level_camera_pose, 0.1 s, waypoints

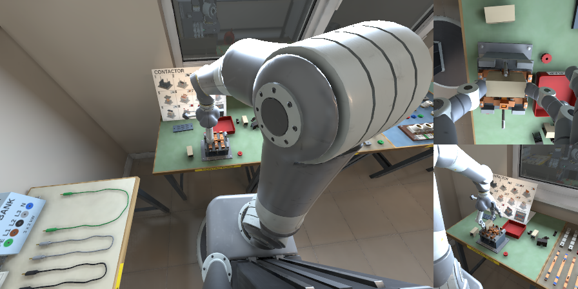R -36 555 440, 0 100 2, -11 -2 99, 54, tips 0 -40 175, 30 95 176, 0 37 178, -30 95 176. Base. Head -3 56. Camera 702, 0 83 56, 100 0 0
R491639360500600502489498599054t500500500i500500500m500500500r500500500 B500500500 E500500

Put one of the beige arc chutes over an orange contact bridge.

R491641360500600501489499599040t500518496m500472493 E501497
